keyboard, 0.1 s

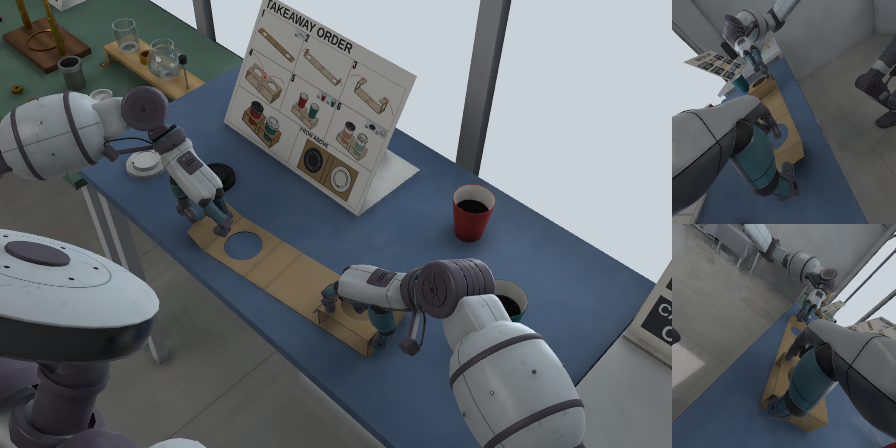R 26 1006 714, -15 98 12, -78 -20 60, 53, tips 21 8 153, 21 107 154, 9 54 93. L -251 1040 964, 10 99 -7, -78 12 62, 31, tips 25 -22 134, 24 -92 135, 8 -55 93. Base. Camera 1067, 0 73 68, 100 0 0

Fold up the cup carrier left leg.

R> x1 L> d4 r2 s3 i2 j3 x5 thumb 0 -1 0
